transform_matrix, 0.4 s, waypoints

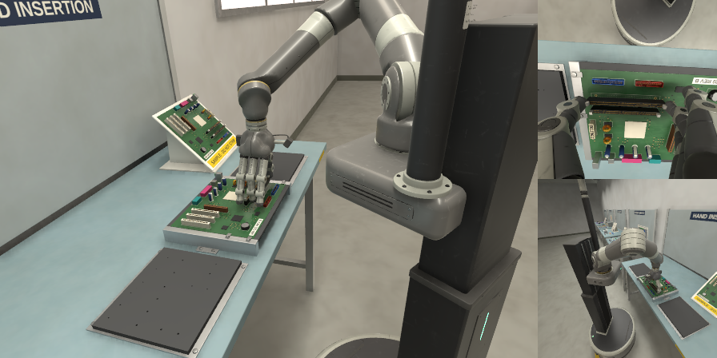R 463 114 82, 0 0 -100, -56 83 0, 132, tips 0 -81 175, 30 98 176, 0 75 178, -30 98 175. Base. Camera -322 658 575, 72 -53 -45, -61 -79 -6
matrix: -0.829 -0.559 -0.004 0.463 -0.559 0.829 0.003 0.114 0.001 0.005 -1.000 0.082; gripper: 0.132; thumb: 0.000 -0.081 0.175; index: 0.030 0.098 0.176; middle: 0.000 0.075 0.178; ring: -0.030 0.098 0.175
base: 0.000 0.000 0.000

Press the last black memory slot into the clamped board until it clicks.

matrix: -0.829 -0.559 0.004 0.463 -0.559 0.829 -0.002 0.114 -0.003 -0.004 -1.000 0.080; gripper: 0.118; thumb: 0.000 -0.067 0.178; middle: 0.000 0.054 0.180
